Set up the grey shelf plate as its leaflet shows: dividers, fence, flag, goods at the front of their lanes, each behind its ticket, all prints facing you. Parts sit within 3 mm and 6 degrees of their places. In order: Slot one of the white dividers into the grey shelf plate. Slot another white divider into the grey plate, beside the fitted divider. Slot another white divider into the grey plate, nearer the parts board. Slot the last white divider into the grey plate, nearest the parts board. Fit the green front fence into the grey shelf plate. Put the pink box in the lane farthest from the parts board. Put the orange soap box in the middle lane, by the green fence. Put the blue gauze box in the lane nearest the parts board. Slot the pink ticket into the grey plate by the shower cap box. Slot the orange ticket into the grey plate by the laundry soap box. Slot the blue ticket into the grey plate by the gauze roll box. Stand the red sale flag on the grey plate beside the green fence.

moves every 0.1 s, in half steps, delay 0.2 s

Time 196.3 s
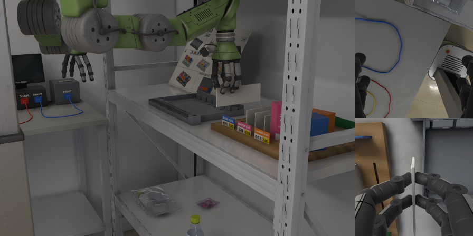C516 R537567568503600495453506588000t518493645i518506645m482506646r482493646e481519519 L397572664501600500572500431126t518574647i518426647m482426647r482574647e400528589

R430498579
R430500579
R430498579
R430498579
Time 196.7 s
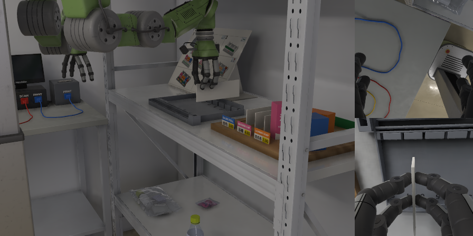C516 R520567589503600494453506588000t518493645i518506645m482506646r482493646e475516530 L397572664501600500572500431126t518574647i518426647m482426647r482574647e400529589

R432498579
R432498579
R433496577
R433498575
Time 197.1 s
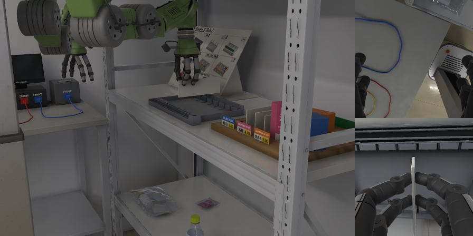C516 R507567605503600494453506588000t518493645i518506645m482506646r482493646e472512539 L397572664501600500572500431126t518574647i518426647m482426647r482574647e400529589

R440500568
R452506556502500498500
R469518532
R486526512
